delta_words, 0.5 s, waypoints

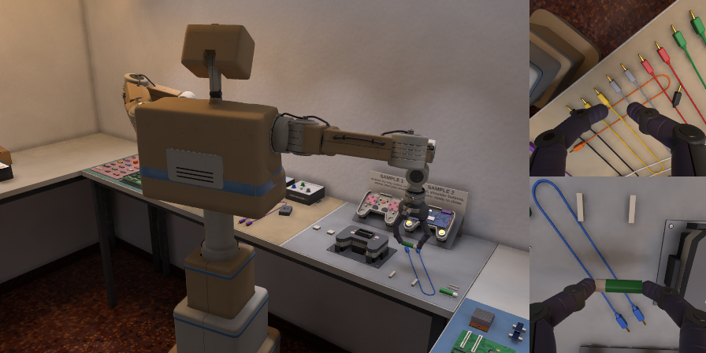R 459 702 1282, 2 100 0, -78 1 63, 45, tips 0 -30 146, 0 31 147. L -309 652 1773, 0 100 0, -28 0 96, 18, tips 0 18 146, 0 -17 146. Base. Camera 793, 0 35 94, 100 0 0

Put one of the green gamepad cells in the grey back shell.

R left 86 away 97 tipleft 1 close 15t500506499i500492498 L right 0 tipaway 0 close 1t500500500i500501500 B500500500
